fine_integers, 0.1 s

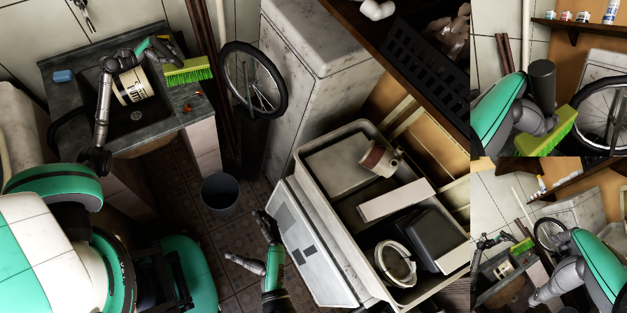R 406 -37 1168, -37 85 -38, 82 49 29, 96, tips 15 -12 123, 21 106 124, 4 106 125, -13 107 122, -28 104 102. L 426 664 1099, 79 -26 -55, -51 -78 -36, 15, tips 16 -26 124, 22 -52 125, 4 -61 124, -12 -57 121, -28 -56 109. Camera 356 -141 1820, 15 41 -90, 92 -38 -2
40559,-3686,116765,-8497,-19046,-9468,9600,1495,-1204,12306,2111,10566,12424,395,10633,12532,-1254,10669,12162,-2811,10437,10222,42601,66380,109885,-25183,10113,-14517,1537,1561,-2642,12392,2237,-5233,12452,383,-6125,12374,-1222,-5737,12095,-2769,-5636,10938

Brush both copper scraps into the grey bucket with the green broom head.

40552,-3759,116764,-8493,-19044,-9473,9600,1492,-1200,12307,2112,10562,12425,393,10631,12533,-1256,10666,12164,-2812,10435,10223,42257,67234,109538,-25129,9743,-14347,86,1669,-6950,10295,1880,-3200,11418,438,-4978,11877,-1123,-5004,11810,-2776,-5639,10937
